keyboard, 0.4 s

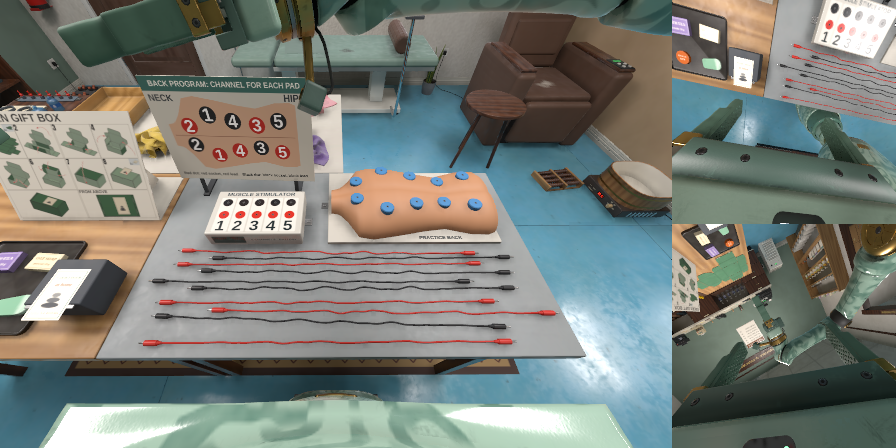R -172 70 244, -94 16 -31, 26 -25 -93, 110. L -437 153 241, 0 100 0, 100 0 0, 110. Base. Head 0 53. Camera 592, 0 79 61, 100 0 0

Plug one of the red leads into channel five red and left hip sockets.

R> d30 f38 w114 k41 e30 j1
